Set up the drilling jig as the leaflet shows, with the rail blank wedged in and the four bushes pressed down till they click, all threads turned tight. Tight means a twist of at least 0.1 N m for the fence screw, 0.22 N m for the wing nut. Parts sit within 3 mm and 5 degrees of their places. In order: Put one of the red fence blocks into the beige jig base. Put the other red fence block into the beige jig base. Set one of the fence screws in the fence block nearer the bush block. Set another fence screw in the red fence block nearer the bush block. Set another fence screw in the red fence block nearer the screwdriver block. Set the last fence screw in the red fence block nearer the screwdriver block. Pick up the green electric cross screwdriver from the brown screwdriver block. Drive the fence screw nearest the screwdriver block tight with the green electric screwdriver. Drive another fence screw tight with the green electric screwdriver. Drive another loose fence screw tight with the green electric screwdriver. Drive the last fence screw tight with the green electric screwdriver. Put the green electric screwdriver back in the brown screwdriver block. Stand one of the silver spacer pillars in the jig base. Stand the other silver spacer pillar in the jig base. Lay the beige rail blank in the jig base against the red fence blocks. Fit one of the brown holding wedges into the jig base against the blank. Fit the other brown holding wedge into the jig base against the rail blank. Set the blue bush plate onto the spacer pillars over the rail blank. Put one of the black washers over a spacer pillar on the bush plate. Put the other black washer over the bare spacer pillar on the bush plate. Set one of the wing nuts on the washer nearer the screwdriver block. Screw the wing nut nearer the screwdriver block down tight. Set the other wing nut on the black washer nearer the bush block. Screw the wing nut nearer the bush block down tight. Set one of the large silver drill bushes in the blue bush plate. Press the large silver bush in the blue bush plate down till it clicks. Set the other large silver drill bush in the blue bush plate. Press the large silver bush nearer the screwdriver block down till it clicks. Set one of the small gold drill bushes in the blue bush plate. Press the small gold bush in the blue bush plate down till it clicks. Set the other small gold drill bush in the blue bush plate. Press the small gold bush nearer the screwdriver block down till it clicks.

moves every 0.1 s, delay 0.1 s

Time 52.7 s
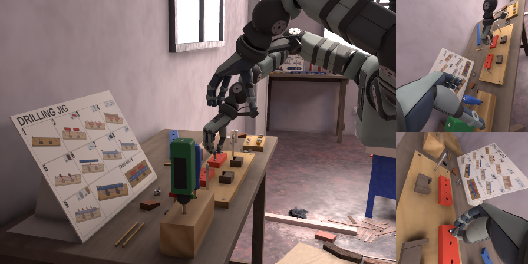C513 R515587567499600500413499451005t513530605i520546605m506549605r492534553e585504618 L522534470500600500569500428081t513510603i518411604m503411605r489410602e583504410

hold
hold
hold
R502499502
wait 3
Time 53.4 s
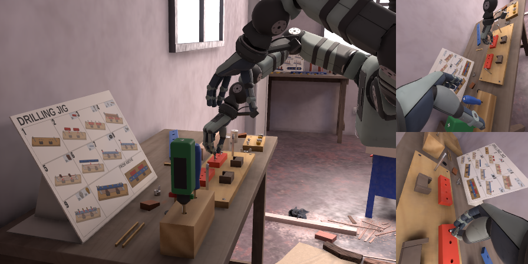C513 R515587567499600500413499451005t513530605i520546605m506549605r492534553e585504618 L522534470500600500569500428081t513510603i518411604m503411605r489410602e583504410

R501500501
R500500502
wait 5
R501499500
R501499499
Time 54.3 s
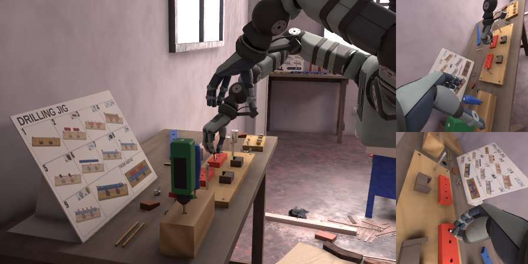C513 R515587568499600500413499451005t513530605i520546605m506549605r492534553e585505618 L522534470500600500569500428081t513510603i518411604m503411605r489410602e583504410

hold
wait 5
R502500500
R502501500
R501502501
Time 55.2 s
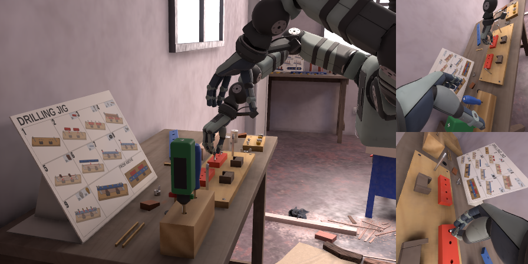C513 R515588567499600500413499451005t513530605i520546605m506549605r492534553e585505618 L522534470500600500569500428081t513510603i518411604m503411605r489410602e583504410

R501502501
R501502501
R501503500
R501503501
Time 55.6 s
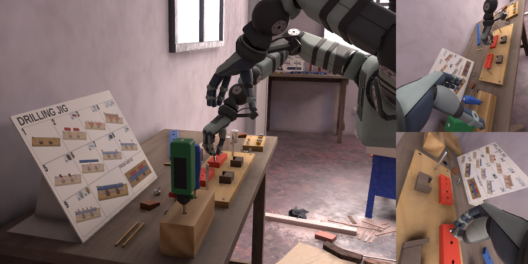C513 R515589567499600500413499451005t513530605i520546605m506549605r492534553e584505618 L522534470500600500569500428081t513510603i518411604m503411605r489410602e583504410

R502502501
R502501501
hold
hold
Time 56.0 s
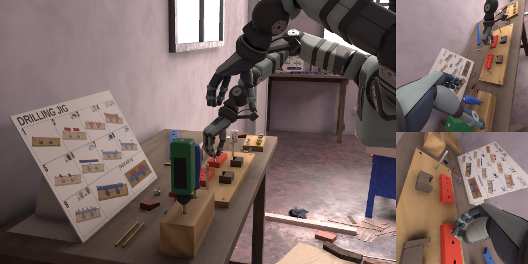C513 R515590567499600500413499451005t513530605i520546605m506549605r492534553e584506618 L522534470500600500569500428081t513510603i518411604m503411605r489410602e583504410

hold
R501502501t500501500m500499500
R501504501t499500500i500499500m500499500
Rt500499500i500501500m500501500
R501499500
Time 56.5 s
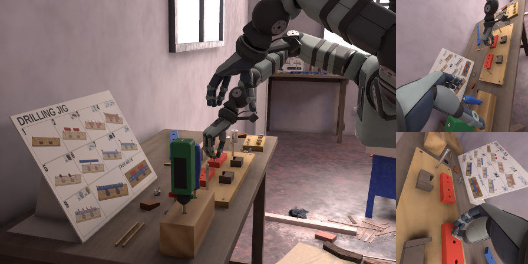C513 R515591567499600500413499451006t513529605i520546605m506549605r492534553e584506618 L522534470500600500569500428081t513510603i518411604m503411605r489410602e583504410

R501492500t500499500i500502500m500502500
R501486500t500498500i500502500m500502500e503495501
R501485501t500495500i500506500m500505500e503496502
R502487501t500494500i500508500m500506500r500500501
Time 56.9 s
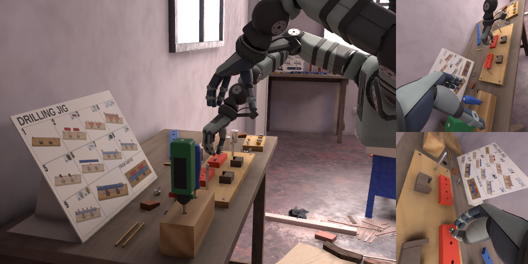C513 R515587567499600500413499451009t513528605i520548605m506551605r492534553e584505618 L522534470500600500569500428081t513510603i518411604m503411605r489410602e583504410

R502492501m500504500r500500502
hold
Ri500502501
hold
R501497501i500501500m500501500
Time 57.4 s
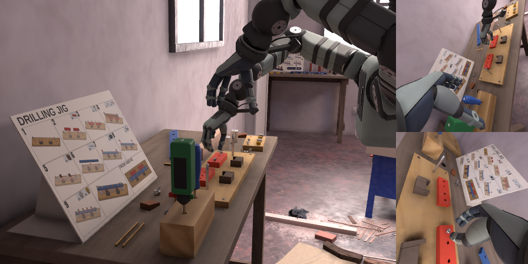C513 R515585567499600500413499451021t512522605i520556606m506556605r492534555e585504619 L522534470500600500569500428081t513510603i518411604m503411605r489410602e583504410

R503487505t500497500i500503500m500503500
R507477513
R513475526500499500500
R519480539
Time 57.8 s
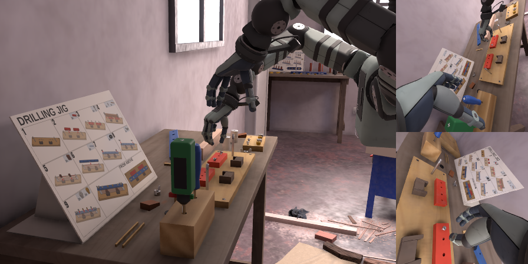C513 R517578571499600500413499450026t512520605i520559606m506559605r492534555e588501621 L522534470500600500569500428081t513510603i518411604m503411605r489410602e583504410

R523487547500499500500
R524494549500498500500
R524499550e535509528
R524502550
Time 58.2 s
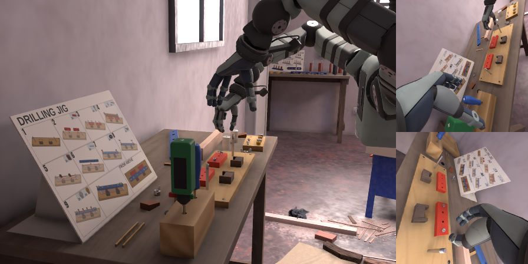C513 R526574591499600500414499449027t512519605i520559606m506559605r492534555e603498632 L522534470500600500569500428081t513510603i518411604m503411605r489410602e583504410

R524506550500499500500
R525508549
R524510549501499500500
R524512548501498500500
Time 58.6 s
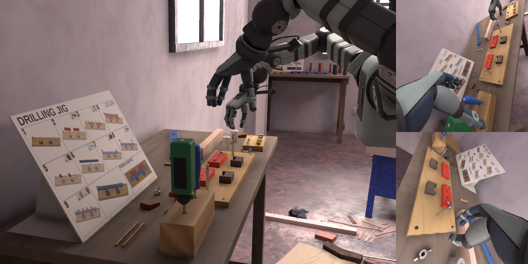C513 R537577612499600499415499448027t512519605i520559606m506559605r492534555e619504642 L522534470500600500569500428081t513510603i518411604m503411605r489410602e583504410

R523515547
R522517546
R520520541500499499500e515517507
R517521533
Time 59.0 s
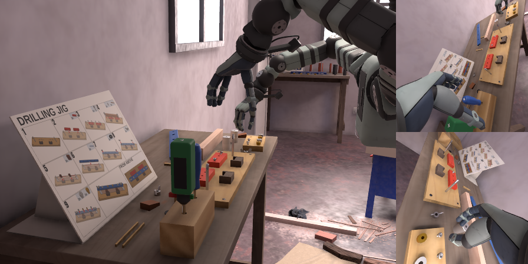C513 R546583630499600500416499446027t512519605i520559606m506559605r492534555e631510647 L522534470500600500569500428081t513510603i518411604m503411605r489410602e583504410

R511520521
R506517510501500500500
R502509503
hold
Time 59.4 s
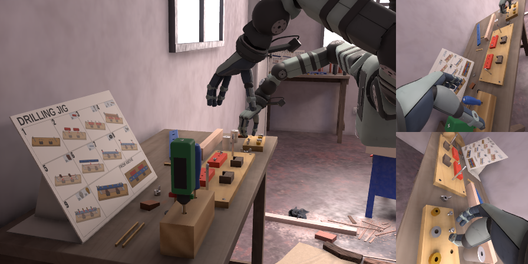C513 R551592640500600500416500445027t512519605i520559606m506559605r492534555e633515648 L522534471500600500569500428081t513510603i518411604m503411605r489410602e583504410

hold
R501499499
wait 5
R501499498
hold
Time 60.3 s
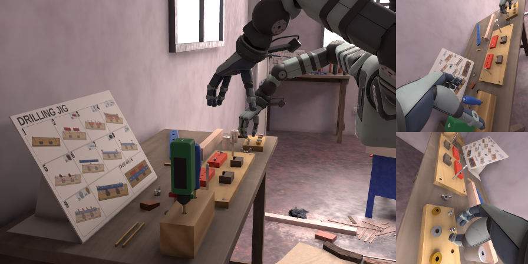C513 R551592640500600500416500445027t512519605i520559606m506559605r492534555e633515648 L522534471500600500569500428081t513510603i518411604m503411605r489410602e583504410

hold
hold
R501503500t500506500i500495500m499496500
R501507500499499500500t500507500i500494500m499495500
R501508500t500507500i500493500m500495500
